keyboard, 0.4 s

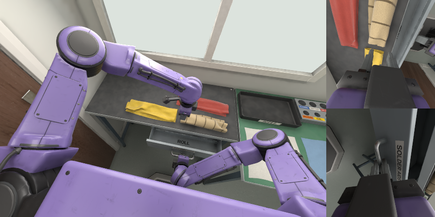R 105 768 167, 15 79 59, 16 -61 78, 10. L 101 581 332, 1 100 9, -22 10 -97, 40. Base. Head 12 58. Camera 1477, 0 85 53, 100 0 0

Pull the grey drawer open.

R> a8 s37 k4 j1 x3
